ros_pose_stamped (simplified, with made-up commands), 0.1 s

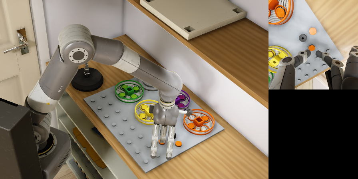R 355 -404 67, 0 0 -100, -95 -30 0, 15, tips 0 -20 176, 30 122 159, 0 18 178, -30 125 157. Base. Camera -702 -698 1283, 69 28 -67, 41 -91 4
pose: {position: {x: 0.3550, y: -0.4035, z: 0.0672}, orientation: {x: -0.805, y: 0.593, z: -0.001, w: 0.000}}
gripper: {position: 0.0152}
thumb: {thumb_x: 0.0000, thumb_y: -0.0203, thumb_z: 0.1759}
index: {index_x: 0.0303, index_y: 0.1223, index_z: 0.1591}
middle: {middle_x: 0.0000, middle_y: 0.0181, middle_z: 0.1778}
ring: {ring_x: -0.0303, ring_y: 0.1246, ring_z: 0.1570}
base: {forward: 0.0000, left: 0.0000, turn_left: 0.000}

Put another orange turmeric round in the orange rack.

pose: {position: {x: 0.3568, y: -0.4034, z: 0.0507}, orientation: {x: -0.805, y: 0.593, z: 0.000, w: 0.000}}
gripper: {position: 0.0143}
thumb: {thumb_x: 0.0000, thumb_y: -0.0184, thumb_z: 0.1758}
index: {index_x: 0.0303, index_y: 0.1250, index_z: 0.1565}
middle: {middle_x: 0.0000, middle_y: 0.0167, middle_z: 0.1778}
ring: {ring_x: -0.0303, ring_y: 0.1248, ring_z: 0.1564}
